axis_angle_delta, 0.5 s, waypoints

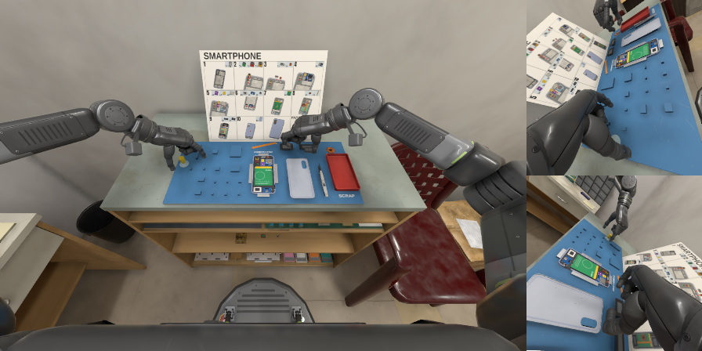R 512 -106 79, 10 18 -98, 19 96 20, 26, tips 16 18 107, 16 75 108, 6 44 75, -10 40 66, -22 39 60. L 485 239 53, 0 0 -100, -50 87 0, 59, tips 15 4 124, 15 -97 125, 7 -44 74, -10 -40 66, -21 -39 60. Base. Head 0 50. Camera 89 1 494, 61 0 -79, 0 -100 0

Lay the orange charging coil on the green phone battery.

right position: 3.9 -7.7 0.0; rotation: -0.90 -0.19 0.38 7.1; gripper: 2.3; thumb: 0.0 0.3 0.0; index: 0.0 -0.5 -0.1; middle: 0.0 0.0 -0.1; ring: 0.0 0.0 -0.1; little: 0.1 0.1 -0.1
left position: 0.0 0.0 0.0; gripper: 6.0; middle: 0.0 0.0 0.0; ring: 0.0 0.0 0.0; little: -0.1 0.0 -0.1
base: 0.0 0.0 0.0
head: -0.1 -0.1
